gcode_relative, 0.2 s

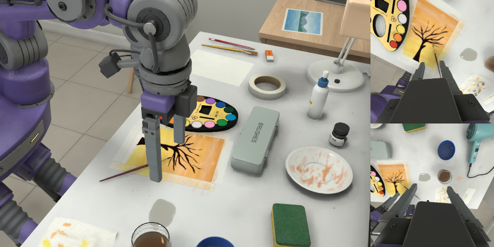R 523 -136 983, 0 0 -100, 0 -100 0, 80. L 402 45 866, 0 1 -100, 62 -79 0, 39. Camera 712 -529 1416, -29 71 -65, 92 38 1

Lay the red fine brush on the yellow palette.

T2 G91 G1 X-18.9 Y-34.5 Z-22.1 A-0.1 B-0.4 C6.3 S34.0
